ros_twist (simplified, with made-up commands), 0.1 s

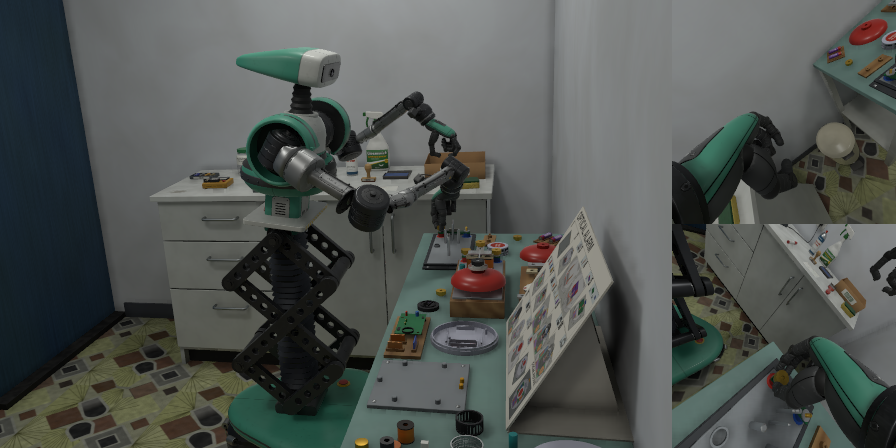R 443 55 45, 0 -1 -100, -38 93 -1, 17, tips 17 33 124, 23 65 125, 6 66 125, -9 40 62, -21 39 56. L 432 363 192, 0 0 -100, -100 9 0, 12, tips 18 -28 106, 18 -66 108, 6 -43 74, -9 -40 66, -22 -39 59. Base. Camera 648 -1958 648, -25 93 -28, 97 24 -7

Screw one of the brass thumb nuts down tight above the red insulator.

right_twist: {linear: {x: -0.001, y: 0.004, z: 0.000}, angular: {x: 0.01, y: 0.02, z: -2.06}}
right_gripper: {position: 0.002}
right_thumb: {thumb_x: 0.000, thumb_y: 0.013, thumb_z: -0.001}
right_index: {index_x: 0.000, index_y: 0.000, index_z: 0.000}
right_middle: {middle_x: 0.000, middle_y: 0.000, middle_z: 0.000}
right_ring: {ring_x: -0.009, ring_y: -0.003, ring_z: -0.017}
right_little: {little_x: 0.000, little_y: 0.000, little_z: 0.000}
left_twist: {linear: {x: 0.000, y: 0.000, z: 0.000}, angular: {x: 0.00, y: 0.00, z: 0.00}}
left_gripper: {position: 0.012}
left_thumb: {thumb_x: 0.000, thumb_y: 0.000, thumb_z: 0.000}
left_index: {index_x: 0.000, index_y: 0.000, index_z: 0.000}
left_middle: {middle_x: 0.000, middle_y: 0.000, middle_z: 0.000}
left_ring: {ring_x: 0.000, ring_y: 0.000, ring_z: 0.000}
left_little: {little_x: 0.000, little_y: 0.000, little_z: 0.000}
cmd_vel: {linear: {x: 0.000, y: 0.000}, angular: {z: 0.00}}
